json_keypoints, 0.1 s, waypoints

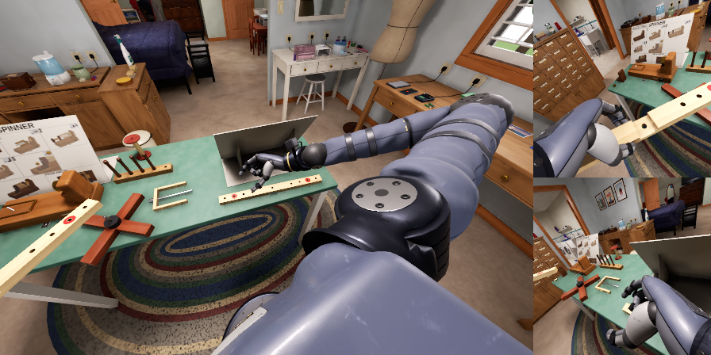R 408 -264 209, 15 81 -57, 98 -18 0, 42, tips 15 8 124, 15 86 125, 6 44 74, -10 40 67, -21 39 60. L 480 338 267, 12 -22 -97, -87 -50 1, 29, tips 18 -22 125, 25 -66 125, 8 -66 124, -10 -43 56, -22 -42 51. Base. Head -44 50. Camera 105 -55 655, 46 -45 -77, -69 -72 0
{"right": {"points": [390.9, -360.5, 277.5, 377.9, -258.0, 209.1, 439.1, -269.2, 208.9], "thumb": [15.4, 7.6, 124.1], "index": [15.0, 85.9, 125.3], "middle": [6.3, 43.8, 73.9], "ring": [-9.7, 39.8, 66.5], "little": [-21.0, 38.7, 59.8]}, "left": {"points": [465.0, 364.6, 383.3, 458.4, 325.4, 267.4, 501.1, 350.1, 267.1], "thumb": [18.4, -22.0, 124.5], "index": [25.2, -66.4, 125.4], "middle": [8.2, -66.2, 124.2], "ring": [-9.9, -43.3, 55.6], "little": [-21.8, -41.6, 50.8]}, "base": [0.0, 0.0, 0.000], "head": [-0.768, 0.873]}

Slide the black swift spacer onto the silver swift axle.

{"right": {"points": [392.2, -358.7, 279.7, 378.8, -257.2, 209.8, 440.1, -268.4, 209.6], "thumb": [15.3, 7.1, 124.1], "index": [15.0, 85.3, 125.4], "middle": [6.3, 43.8, 74.0], "ring": [-9.8, 39.8, 66.4], "little": [-20.8, 38.6, 59.9]}, "left": {"points": [465.4, 366.0, 382.5, 466.0, 330.1, 266.8, 495.2, 346.9, 266.6], "thumb": [23.0, -68.0, 103.5], "index": [20.5, -41.3, 115.3], "middle": [6.0, -47.4, 115.6], "ring": [-10.1, -43.6, 55.4], "little": [-21.3, -41.6, 50.7]}, "base": [-47.0, 2.8, -0.126], "head": [-0.766, 0.873]}
